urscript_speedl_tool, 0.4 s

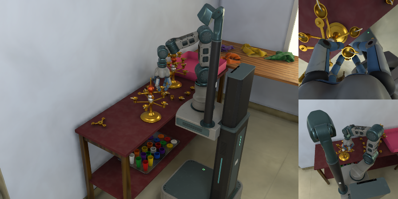R 83 1035 1911, 0 100 1, 84 1 -54, 42, tips 0 -30 157, 31 0 157, 0 30 157, -29 0 157. Base. Camera 1273, 0 51 86, 100 0 0

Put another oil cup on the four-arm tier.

speedl(in_tool([0.000, 0.000, -0.007, 0.00, 0.00, 0.00]), a=5)
rq_move(183)
set_thumb([0.000, -0.005, 0.000])
set_index([0.003, 0.000, 0.000])
set_middle([0.000, 0.003, 0.000])
set_ring([-0.008, 0.000, 0.000])
set_base([0.000, 0.000, 0.000])
